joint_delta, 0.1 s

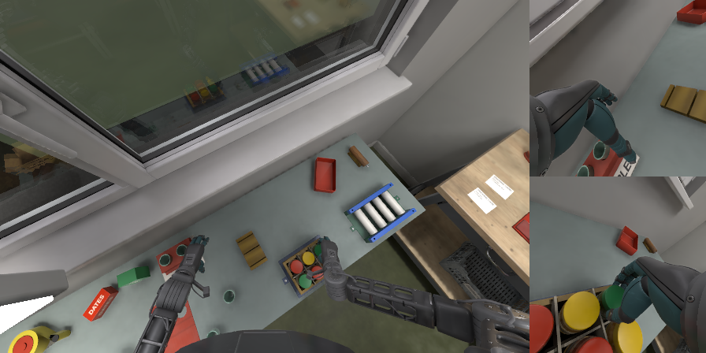R joints 2 55 -81 109 -30 -64 114, 217 -245 875, -1 -1 -100, 97 -25 -1, 44, tips 15 14 124, 25 73 125, 7 74 125, -10 42 56. L joints -57 12 -4 125 -9 -32 20, 201 241 953, 0 0 -100, -100 0 0, 96, tips 15 12 123, 21 -106 124, 4 -106 125, -13 -107 122. Torso joints 636. Base. Head 0 69. Camera 216 0 1774, 36 0 -93, 0 -100 0

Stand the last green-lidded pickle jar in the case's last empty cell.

R499496501491498504502486t504536490i497481495m499483494r500500500 L500500500500501500500500 B500500500
